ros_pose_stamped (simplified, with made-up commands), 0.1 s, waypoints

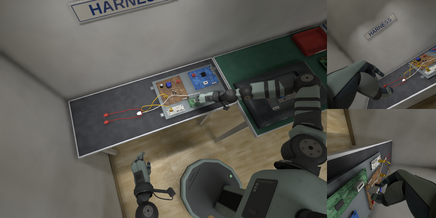R 485 -367 80, 53 -34 -77, 59 81 5, 10, tips 13 23 105, 13 53 106, 6 37 56, -8 35 50. L 522 96 294, 20 -46 -86, -81 41 -41, 21, tips 13 -16 104, 13 -63 105, 5 -37 62, -8 -34 55. Base. Camera 445 98 985, 18 -30 -94, -84 -54 1
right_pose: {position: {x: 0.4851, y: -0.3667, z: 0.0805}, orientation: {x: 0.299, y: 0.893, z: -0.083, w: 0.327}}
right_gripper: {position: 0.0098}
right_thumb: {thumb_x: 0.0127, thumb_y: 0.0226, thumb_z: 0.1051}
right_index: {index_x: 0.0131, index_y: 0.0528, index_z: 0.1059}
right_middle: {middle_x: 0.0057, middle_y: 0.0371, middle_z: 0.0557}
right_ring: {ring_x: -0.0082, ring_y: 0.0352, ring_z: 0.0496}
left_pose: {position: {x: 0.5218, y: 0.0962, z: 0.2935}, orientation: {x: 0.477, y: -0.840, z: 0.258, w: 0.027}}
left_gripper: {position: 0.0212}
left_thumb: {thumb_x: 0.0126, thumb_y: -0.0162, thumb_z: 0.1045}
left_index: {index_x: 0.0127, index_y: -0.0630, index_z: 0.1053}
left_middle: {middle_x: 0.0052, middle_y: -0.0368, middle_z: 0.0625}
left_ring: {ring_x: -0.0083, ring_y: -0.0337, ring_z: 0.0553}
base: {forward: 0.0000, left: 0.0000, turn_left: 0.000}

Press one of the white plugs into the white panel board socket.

right_pose: {position: {x: 0.4836, y: -0.3660, z: 0.0708}, orientation: {x: 0.312, y: 0.889, z: -0.076, w: 0.326}}
right_gripper: {position: 0.0000}
right_thumb: {thumb_x: 0.0135, thumb_y: 0.0306, thumb_z: 0.1033}
right_index: {index_x: 0.0142, index_y: 0.0445, index_z: 0.1036}
right_middle: {middle_x: 0.0057, middle_y: 0.0372, middle_z: 0.0559}
right_ring: {ring_x: -0.0082, ring_y: 0.0351, ring_z: 0.0497}
left_pose: {position: {x: 0.5217, y: 0.0961, z: 0.2936}, orientation: {x: 0.474, y: -0.842, z: 0.258, w: 0.024}}
left_gripper: {position: 0.0209}
left_thumb: {thumb_x: 0.0128, thumb_y: -0.0164, thumb_z: 0.1045}
left_index: {index_x: 0.0126, index_y: -0.0631, index_z: 0.1053}
left_middle: {middle_x: 0.0051, middle_y: -0.0370, middle_z: 0.0628}
left_ring: {ring_x: -0.0082, ring_y: -0.0334, ring_z: 0.0559}
base: {forward: 0.0004, left: 0.0001, turn_left: 0.000}
